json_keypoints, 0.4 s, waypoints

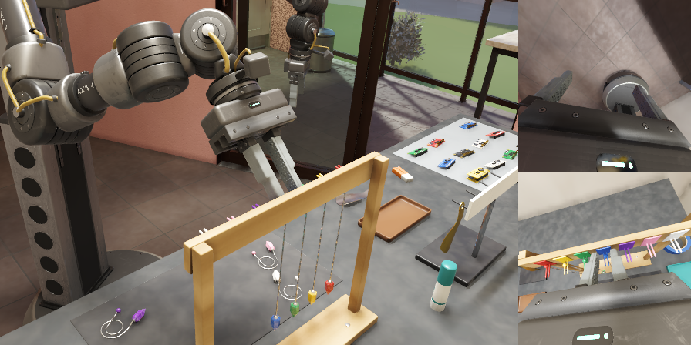R 652 -517 295, 60 -38 -70, -54 -84 0, 21. L 508 377 80, 0 0 -100, 0 -100 0, 110. Base. Camera 746 -1027 609, -21 84 -49, 96 26 4
{"right": {"points": [579.5, -471.1, 379.4, 662.9, -499.6, 295.4, 640.8, -534.6, 295.5]}, "left": {"points": [507.7, 377.4, 200.5, 507.6, 312.4, 80.5, 507.6, 442.4, 80.5]}, "base": [0.0, 0.0, 0.000]}

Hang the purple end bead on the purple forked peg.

{"right": {"points": [549.0, -452.7, 380.5, 632.5, -481.8, 296.8, 609.8, -516.3, 296.3]}, "left": {"points": [507.7, 377.5, 200.5, 507.6, 312.5, 80.5, 507.6, 442.5, 80.5]}}
